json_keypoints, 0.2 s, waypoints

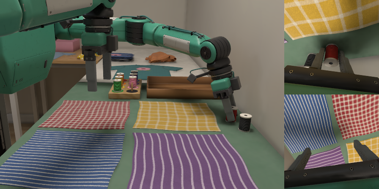R 452 -216 156, 0 0 -100, 0 100 0, 110. L 816 -46 21, 32 -11 -94, 34 94 0, 36. Base. Camera 664 -848 321, -15 94 -29, 99 16 1
{"right": {"points": [452.7, -215.7, 275.7, 452.4, -280.5, 155.6, 452.4, -150.5, 155.7]}, "left": {"points": [777.8, -32.7, 133.6, 826.0, -20.1, 20.9, 807.0, -72.8, 20.8]}, "base": [0.0, 0.0, 0.000]}

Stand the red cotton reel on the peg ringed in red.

{"right": {"points": [452.8, -215.7, 275.6, 452.4, -280.7, 155.5, 452.4, -150.7, 155.6]}, "left": {"points": [778.0, -33.1, 134.4, 825.1, -23.2, 21.7, 808.2, -70.1, 21.6]}}
